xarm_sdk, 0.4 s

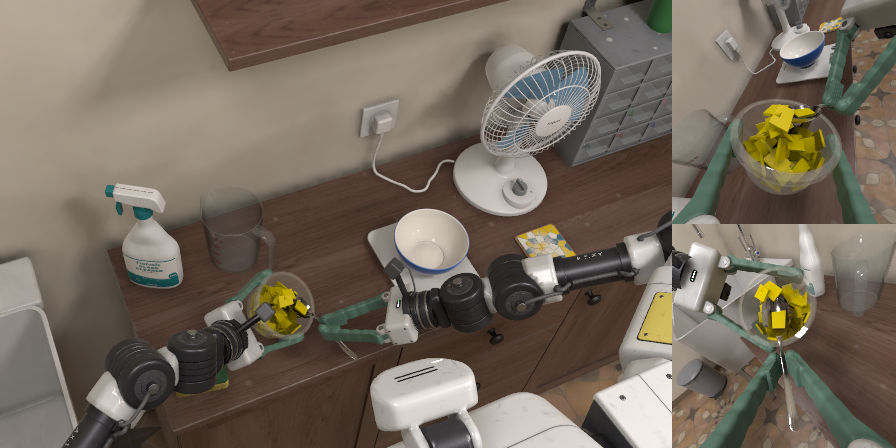R 542 -102 128, 42 77 -49, 80 -56 -20, 6. L 603 -32 143, 43 -73 -53, -85 -14 -51, 107. Camera -59 254 1349, 52 -30 -80, -42 -91 7
right.set_servo_cartesian([541.9, -101.9, 128.4, -158.0, -58.4, 35.9])
right.set_gripper_position(40)
left.set_servo_cartesian([603.1, -31.8, 143.4, -135.9, -42.8, -114.2])
left.set_gripper_position(733)

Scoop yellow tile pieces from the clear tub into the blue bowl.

right.set_servo_cartesian([541.9, -102.0, 128.7, -158.0, -58.4, 35.9])
right.set_gripper_position(1)
left.set_servo_cartesian([603.0, -31.8, 143.9, -135.8, -42.8, -114.2])
left.set_gripper_position(706)
